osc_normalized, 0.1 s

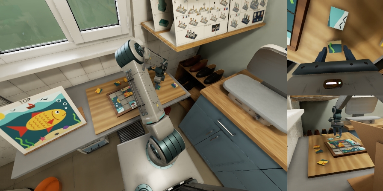R 530 -204 884, 0 0 -100, 72 -69 0, 55. Camera -6 124 1537, 57 -21 -79, -35 -94 0

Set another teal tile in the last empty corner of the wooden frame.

[0.000, 0.000, -0.019, 0.000, 0.000, 0.000, 0.00]
